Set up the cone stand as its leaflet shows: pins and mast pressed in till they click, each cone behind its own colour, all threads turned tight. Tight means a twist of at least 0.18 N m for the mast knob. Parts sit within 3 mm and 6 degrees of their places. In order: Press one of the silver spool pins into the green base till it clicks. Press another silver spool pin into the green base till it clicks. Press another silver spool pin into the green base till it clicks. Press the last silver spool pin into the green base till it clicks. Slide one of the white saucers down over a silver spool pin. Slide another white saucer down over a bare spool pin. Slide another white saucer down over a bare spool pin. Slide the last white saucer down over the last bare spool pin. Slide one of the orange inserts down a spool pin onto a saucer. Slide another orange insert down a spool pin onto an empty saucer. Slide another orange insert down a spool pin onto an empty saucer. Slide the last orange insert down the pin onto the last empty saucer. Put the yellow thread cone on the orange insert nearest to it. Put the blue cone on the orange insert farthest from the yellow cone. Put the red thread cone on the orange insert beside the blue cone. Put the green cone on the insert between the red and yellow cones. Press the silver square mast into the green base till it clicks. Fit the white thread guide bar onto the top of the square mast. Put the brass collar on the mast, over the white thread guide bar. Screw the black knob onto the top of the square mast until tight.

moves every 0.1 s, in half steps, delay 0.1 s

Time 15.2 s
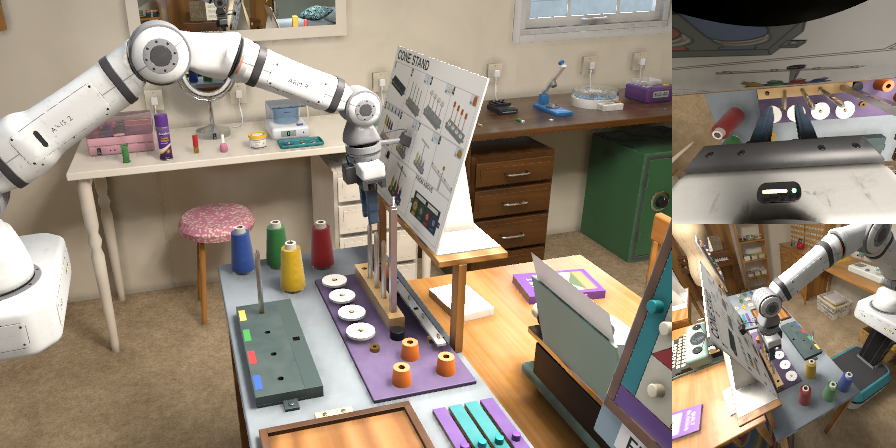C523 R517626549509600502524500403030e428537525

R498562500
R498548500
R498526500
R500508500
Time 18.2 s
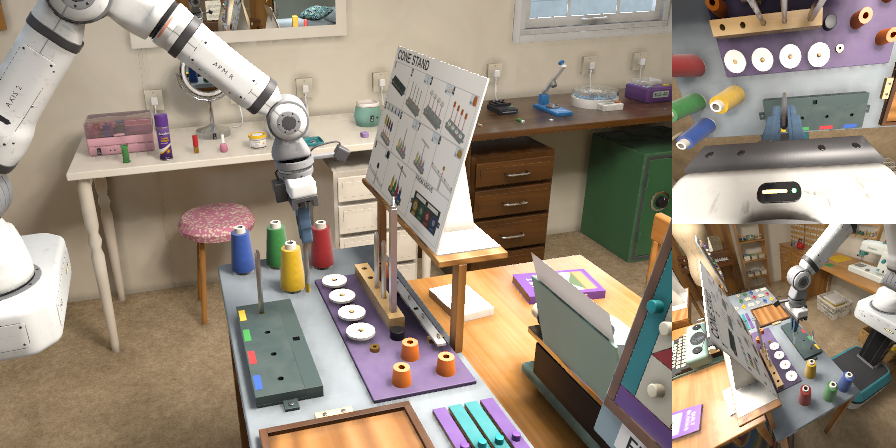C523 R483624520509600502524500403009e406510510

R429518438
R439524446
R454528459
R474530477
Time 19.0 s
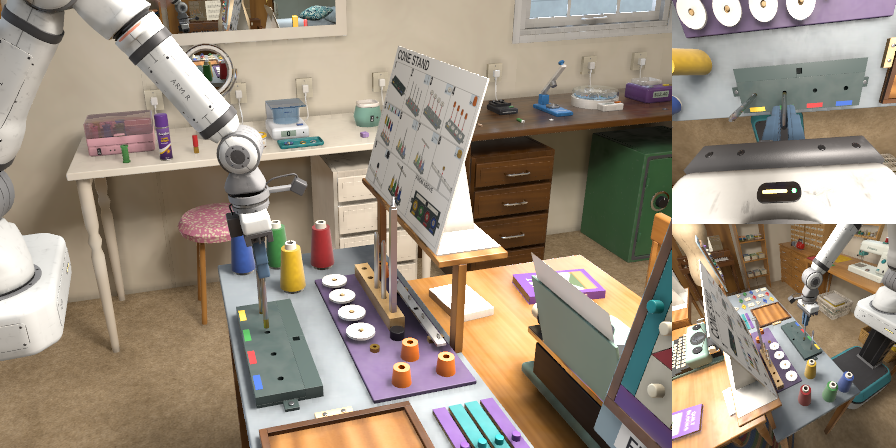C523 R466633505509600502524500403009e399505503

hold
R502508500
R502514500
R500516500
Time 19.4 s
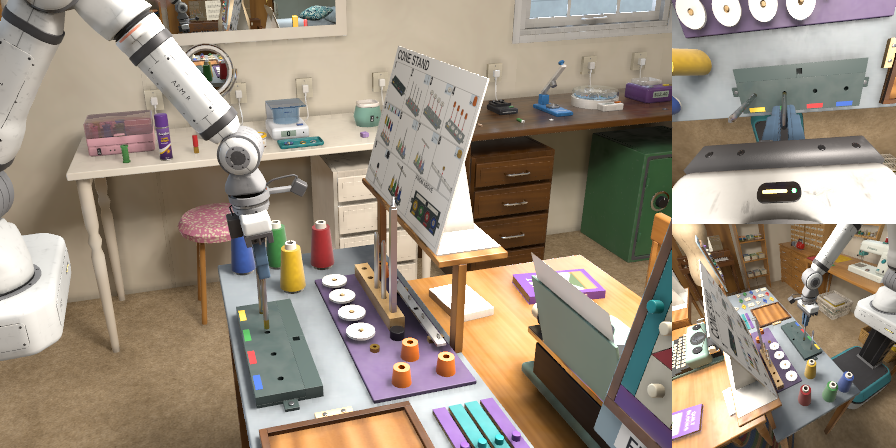C523 R466634505509600502524500403009e400506503

R498514500
hold
hold
R500500500
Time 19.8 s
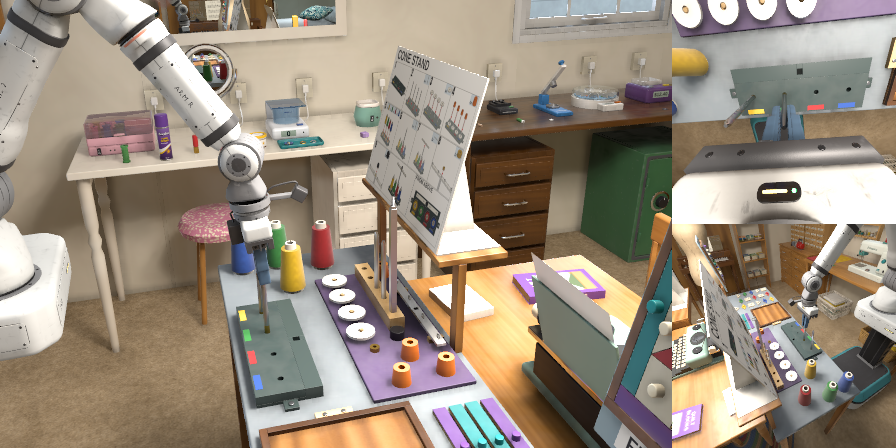C523 R466636505509600502524500403009e402507503

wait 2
R500508500
R500518500
R500524500
R500524500
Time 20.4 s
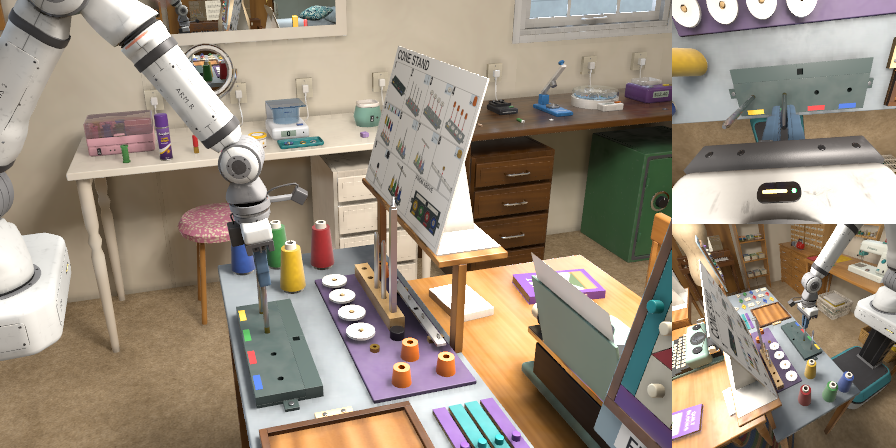C523 R466638505509600502524500403009e403508503

R500520500
hold
hold
R500506500
R500498500
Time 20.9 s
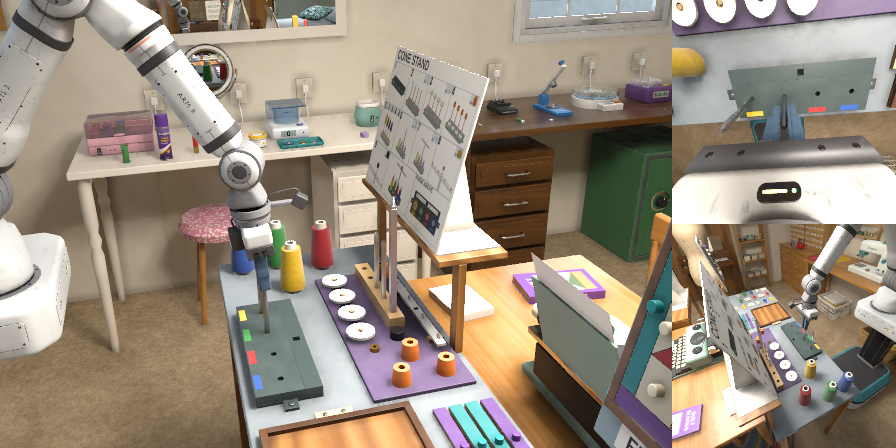C523 R466639505509600502524500403009e404508503

hold
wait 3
R500498500500500500521
hold
hold
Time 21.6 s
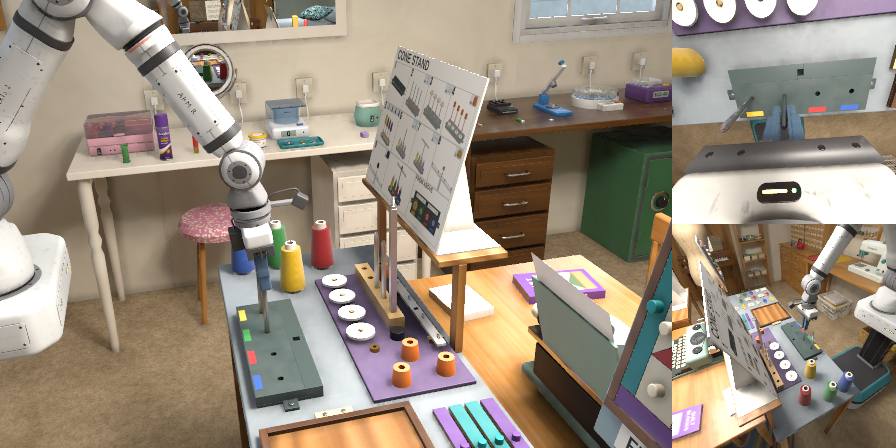C523 R466639505509600502524500403009e404508503

hold
hold
hold
R498490500
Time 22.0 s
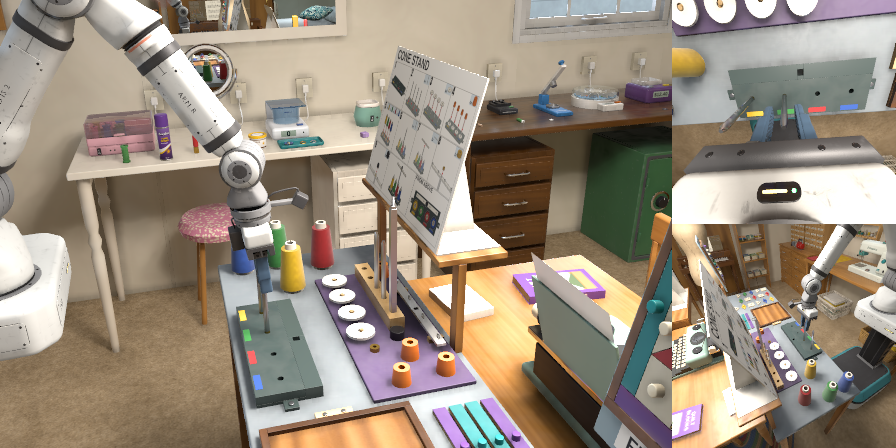C523 R466639505509600502524500403030e404508503

R498472500
R500456500
R500446500
R507448505
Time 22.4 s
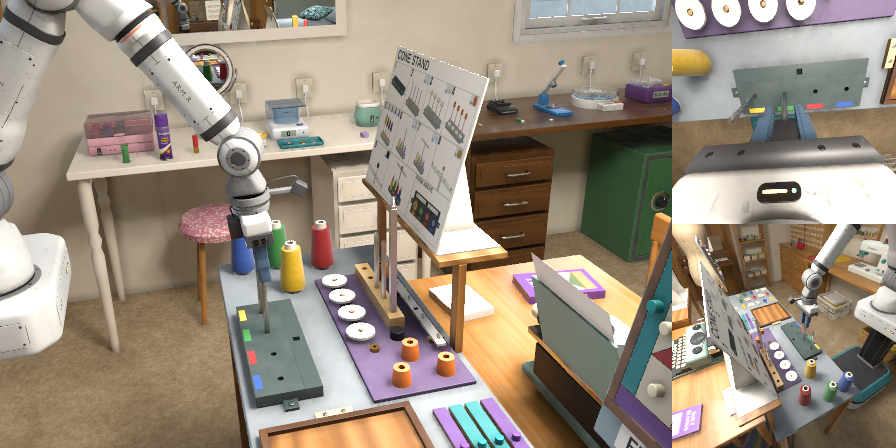C523 R466631505509600502524500403030e398505503

R521454514
R545464529
R569472544
R586482555
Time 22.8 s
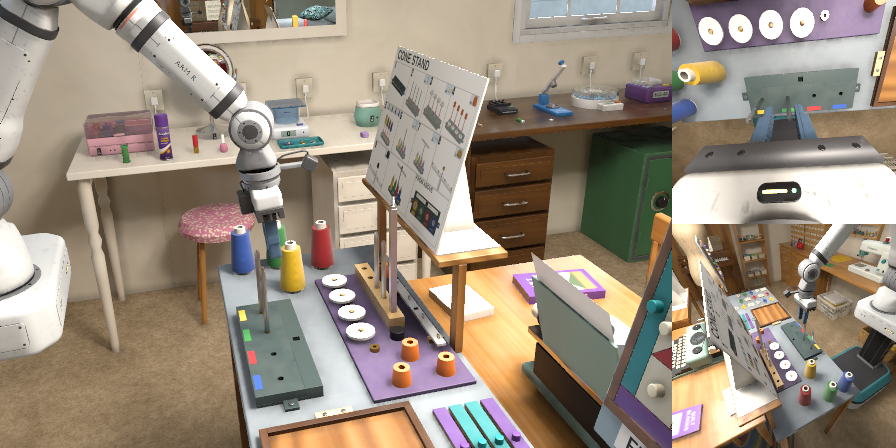C523 R473623510509600502524500403030e397504504

R591490560
R593494559
R593496559
R593498559
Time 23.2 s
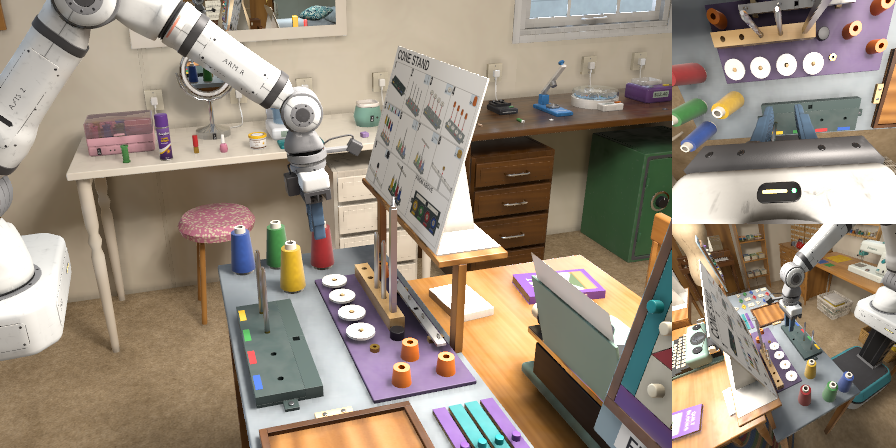C523 R493621522508600502524500403030e409512510

R593500559
R588506556
R579514550
R560522538
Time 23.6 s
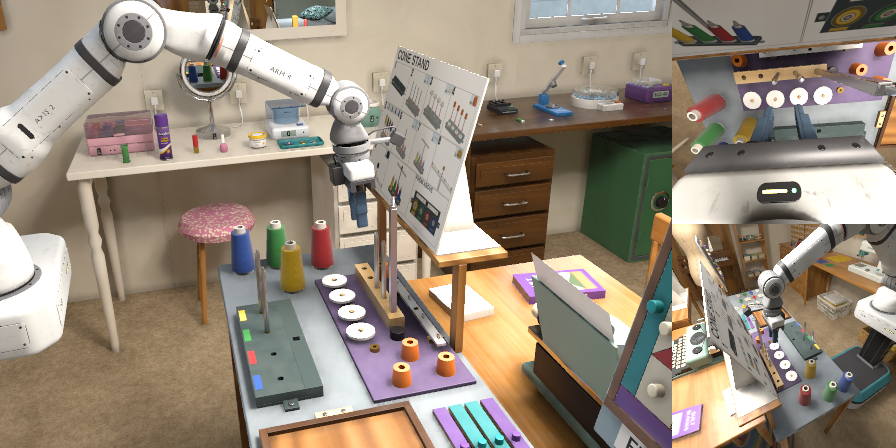C523 R513621534508600502524500403030e422527516

R536528523
R517522511
R505510503
hold
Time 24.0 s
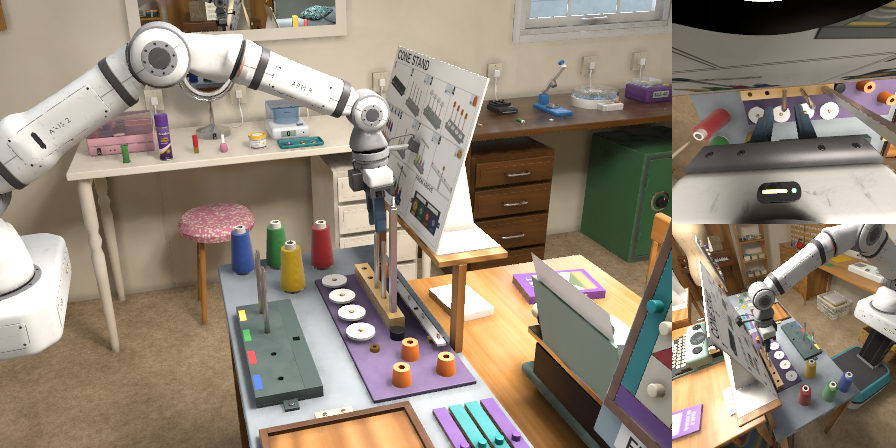C523 R520626539509600502524500403030e430538520

hold
hold
R500528500
R500554498
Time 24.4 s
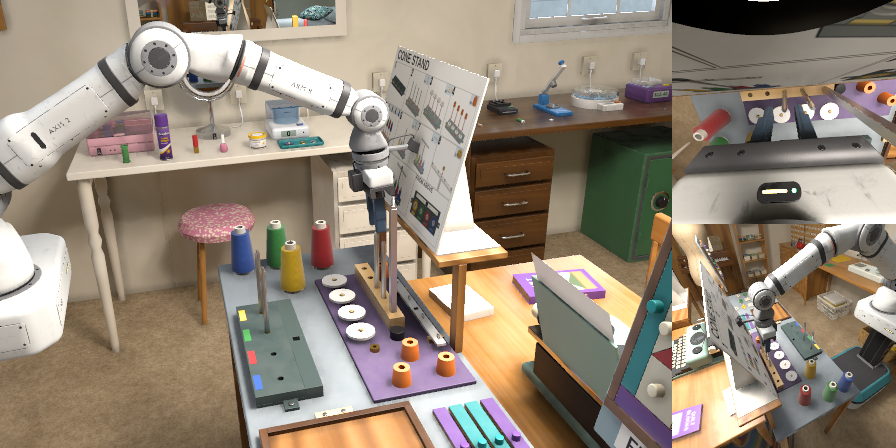C523 R520627539509600502524500403030e429537520

R500562498
R500548500
R498526500
hold
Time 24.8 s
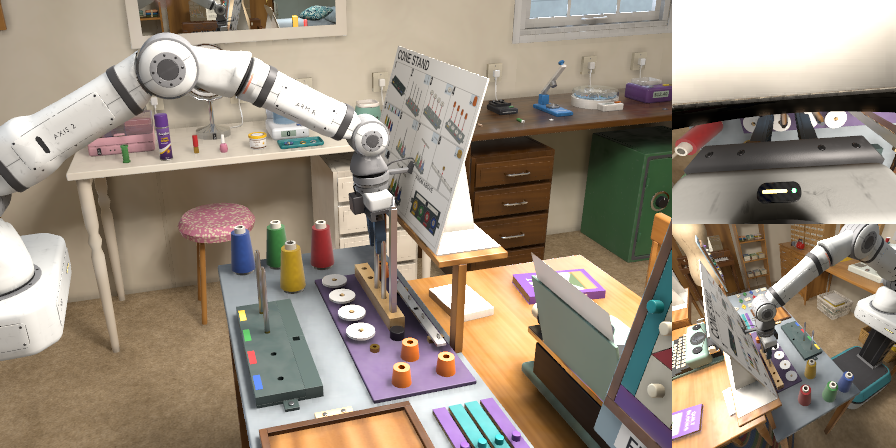C523 R520638539509600502524500403030e432542520

hold
hold
R500500500500500500470
hold
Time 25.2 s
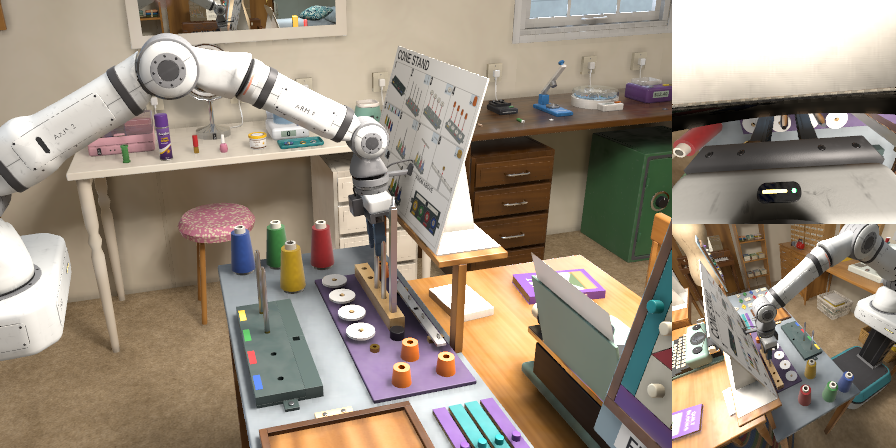C523 R520639539509600502524500403030e432542520

hold
hold
hold
hold
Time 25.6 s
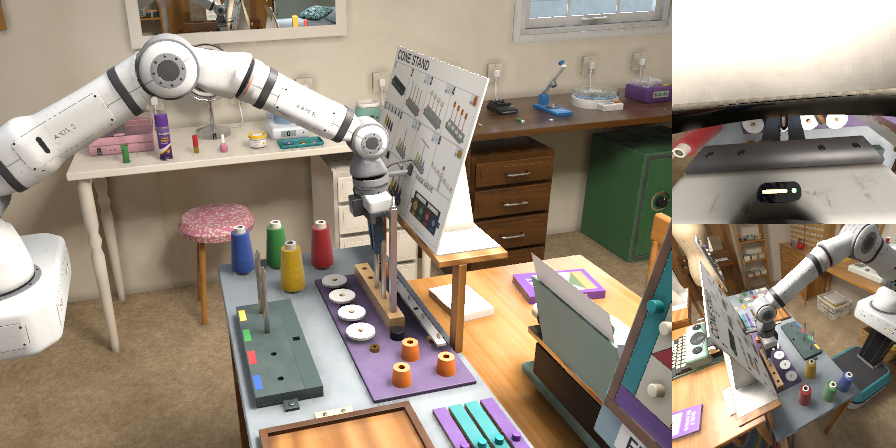C523 R520639539509600502524500403009e432542520

R500496500
R500484500
R500468500
R500446500
R497432497
